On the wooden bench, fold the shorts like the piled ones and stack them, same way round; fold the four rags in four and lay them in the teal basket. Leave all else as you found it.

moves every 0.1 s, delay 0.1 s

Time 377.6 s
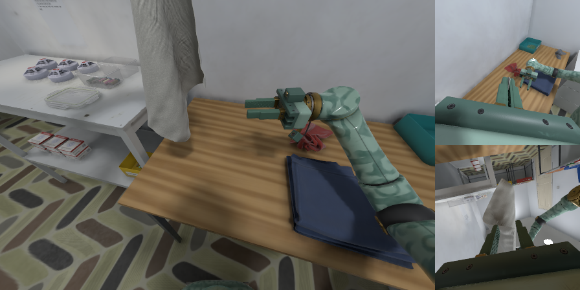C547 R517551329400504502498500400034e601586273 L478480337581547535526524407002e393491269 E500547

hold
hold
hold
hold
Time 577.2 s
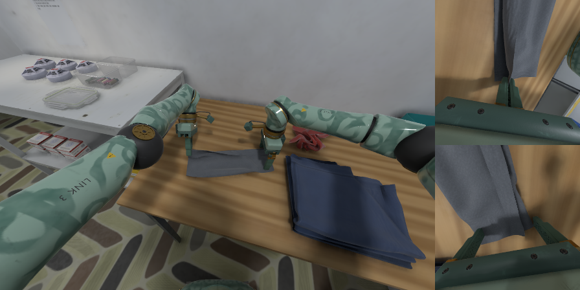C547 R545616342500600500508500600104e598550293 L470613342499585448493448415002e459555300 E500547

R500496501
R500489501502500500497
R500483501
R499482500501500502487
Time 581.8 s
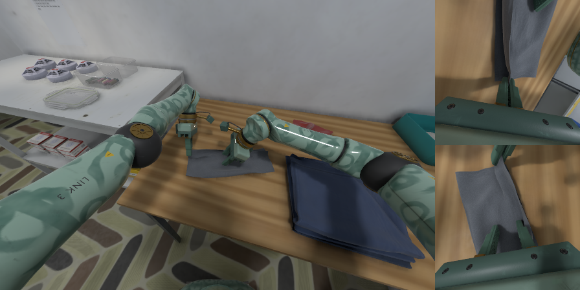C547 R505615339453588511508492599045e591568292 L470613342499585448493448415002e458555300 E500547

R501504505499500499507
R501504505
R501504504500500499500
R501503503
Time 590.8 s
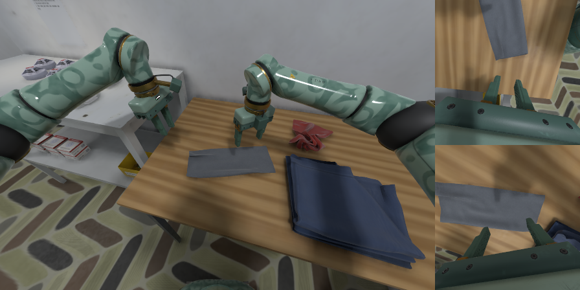C547 R524590338499600499592501538077e586542299 L458577338517599498462505408030e397545293 E500547

R484497498500512500500e486505504 L488476482499508497500
R484498497500512500500 L487476480500507497505
R484499497500512500500 L487475479500507497500
R484498498500511500503 L487476479500508497500
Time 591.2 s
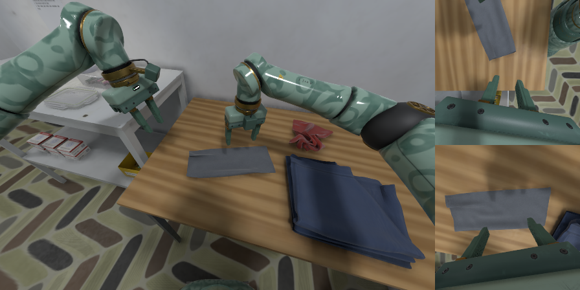C547 R517589337499600500598501520081e580544301 L452567330521598496452507413035e390540288 E500547

R487499498500509500500 L489480483499506497500
R491499498500507500500 L492485488499504498500
R495500499500504500500 L496491493
L499497497500501500500
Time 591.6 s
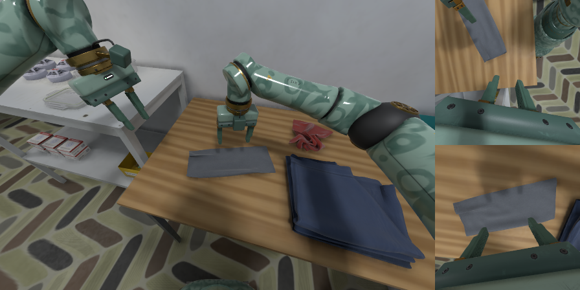C547 R512589337499600499600501506084e575545302 L447558323525597494444509417035e385536284 E500547

hold
hold
R500505499
R500512498
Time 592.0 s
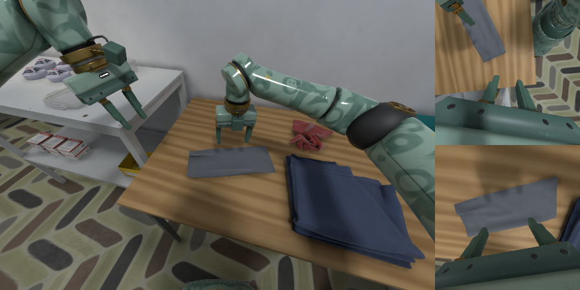C547 R511589337499600499600501505084e575545302 L447557322525597493444509418035e384536283 E500547

R500520498
R500525498
R500527497
R499527497
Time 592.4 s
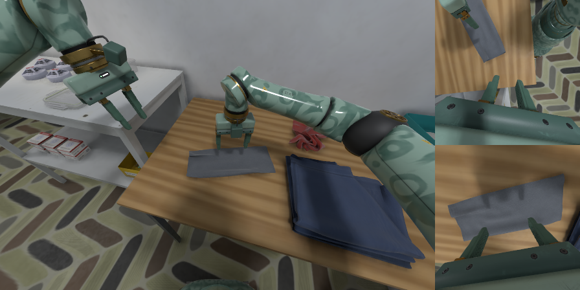C547 R511597336499600499600501505084e575550302 L447558322525597493444509418035e384536283 E500547

R499528497500499500500
R499527498
R500522498
R500515498
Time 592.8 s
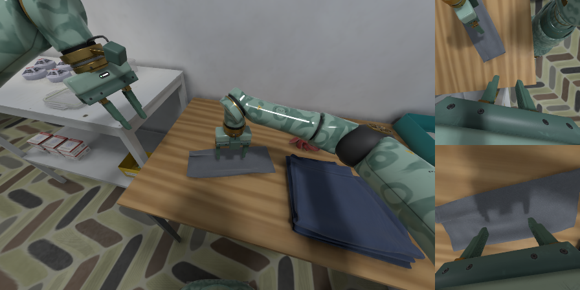C547 R511609336500600499600500506084e574557301 L447558322525597493444509418035e384536283 E500547

R500508499
hold
hold
R500499499
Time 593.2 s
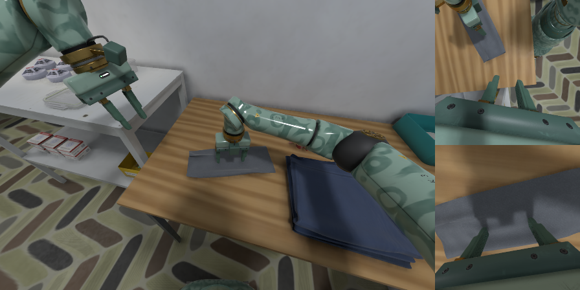C547 R511614335500600499600500506084e574560300 L447558322525597493444509418035e384536283 E500547

R500500499
R500503499
R500506499
R500508500
R500508500
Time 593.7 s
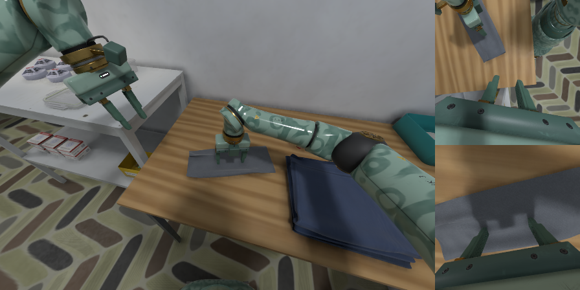C547 R511616335500600499600501506084e574560300 L447558322525597493444509418035e384536283 E500547

hold
R500502499
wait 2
R500502499500500501490
hold
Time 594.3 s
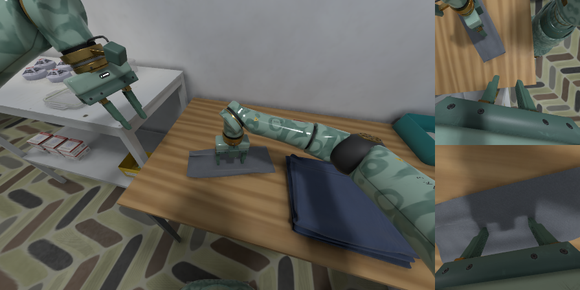C547 R511617335500600499600500506084e574561300 L447558322525597493444509418035e384536283 E500547

R500502499500500500500
R500502500500500500497
hold
hold
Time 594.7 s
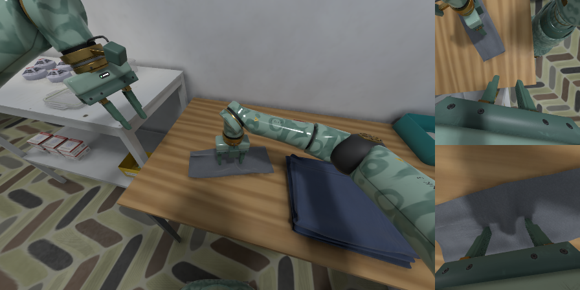C547 R511617335499600500600501506071e574561299 L447558322525597493444509418035e385536283 E500547

R500502500500500500490
hold
hold
R500502499500500501490
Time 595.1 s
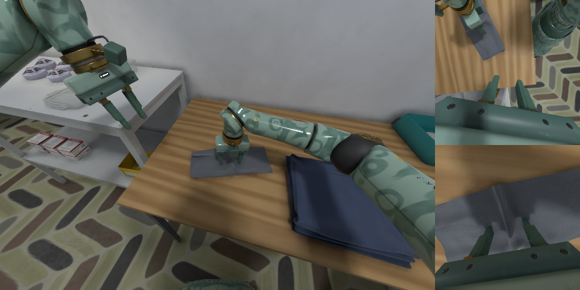C547 R511617335500600500600500506061e574561300 L447558322525597493444509418035e384536283 E500547

hold
R501502499500500500497
hold
R500502500
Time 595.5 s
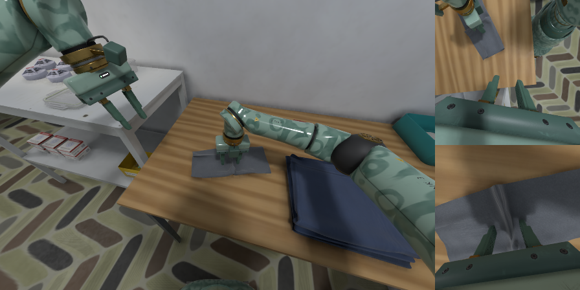C547 R511617335499600500600501506048e574561299 L447558322525597493444509418035e384536283 E500547

R500502500500500500490
R500502499500500500490
hold
hold
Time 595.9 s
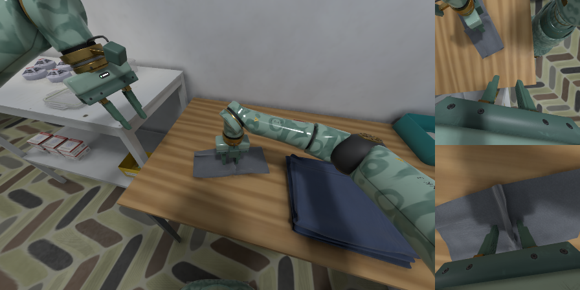C547 R511617335499600500600501506039e574561299 L447558322525597493444509418035e384536283 E500547

hold
hold
R500502499500500500490
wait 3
R501502500499500500490
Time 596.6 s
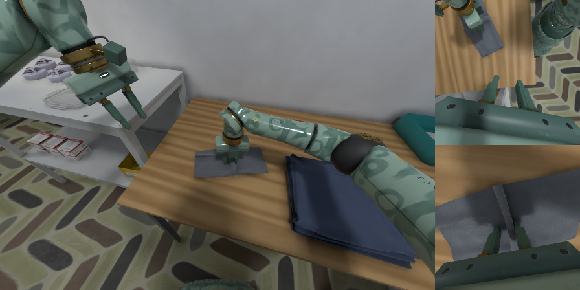C547 R510617335499600500600501506029e574561299 L447558322525597493444509418035e384536283 E500547

hold
R500502500
hold
R500502500501500500490
hold
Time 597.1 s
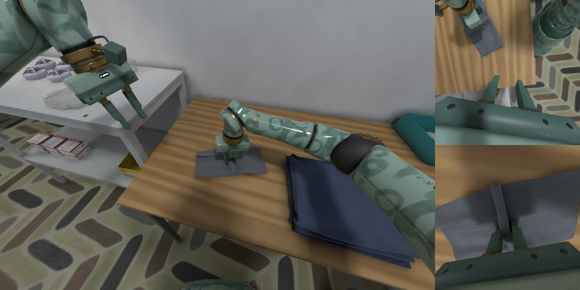C547 R511617335499600499600501506019e574561300 L447557322525597493444509418035e384536283 E500547

hold
hold
R500502499500500500494
R500502499500500500494
